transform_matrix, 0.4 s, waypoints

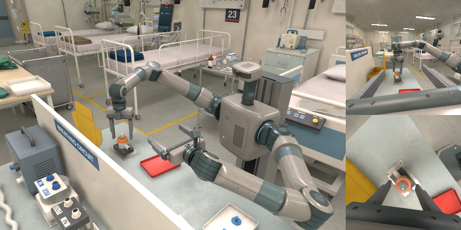R 662 -272 92, 0 0 -100, -81 58 0, 82. L 604 97 280, -1 -100 -7, -99 0 15, 128. Base. Camera 996 792 755, -47 -77 -44, -86 52 1
right matrix: -0.581 -0.814 0.000 0.662 -0.814 0.581 -0.004 -0.272 0.004 -0.003 -1.000 0.092; gripper: 0.082
left matrix: 0.146 -0.989 -0.010 0.604 -0.071 -0.001 -0.997 0.097 0.987 0.146 -0.070 0.280; gripper: 0.128
base: 0.000 0.000 0.000

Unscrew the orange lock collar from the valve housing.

right matrix: -0.581 -0.814 0.003 0.662 -0.814 0.581 0.003 -0.273 -0.004 -0.001 -1.000 0.083; gripper: 0.079
left matrix: 0.145 -0.989 -0.010 0.605 -0.071 0.000 -0.997 0.097 0.987 0.146 -0.070 0.280
